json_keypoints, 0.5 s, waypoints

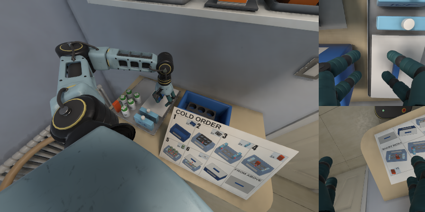R 353 -259 388, 0 0 -100, 0 100 0, 112, tips 19 -66 131, 19 66 131, -19 66 131, -19 -66 131. L 384 306 171, 1 -1 -100, -28 96 -2, 38, tips 18 30 131, 19 -24 131, -19 -24 131, -19 24 131. Base. Head 46 53. Camera 105 54 622, 42 43 -80, 72 -70 0
{"right": {"points": [353.3, -259.1, 508.3, 353.0, -324.8, 388.2, 353.0, -193.1, 388.4], "thumb": [18.6, -65.9, 131.2], "index": [18.6, 65.7, 131.2], "middle": [-18.6, 65.7, 131.2], "ring": [-18.6, -65.7, 131.2]}, "left": {"points": [381.9, 307.8, 291.5, 375.4, 333.9, 171.0, 391.8, 278.5, 172.0], "thumb": [18.5, 29.7, 131.0], "index": [18.6, -24.3, 130.8], "middle": [-18.6, -24.2, 130.9], "ring": [-18.6, 24.0, 130.8]}, "base": [0.0, 0.0, 0.000], "head": [0.801, 0.924]}

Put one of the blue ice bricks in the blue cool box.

{"right": {"points": [353.2, -259.1, 508.3, 353.1, -324.9, 388.3, 353.1, -193.2, 388.3]}, "left": {"points": [326.7, 365.3, 262.9, 319.0, 390.9, 143.0, 333.8, 340.3, 142.8], "thumb": [18.5, 24.7, 131.6], "index": [18.6, -24.7, 131.4], "middle": [-18.6, -24.6, 131.5], "ring": [-18.6, 24.3, 131.3]}, "base": [0.4, 0.1, 0.000], "head": [0.800, 0.923]}
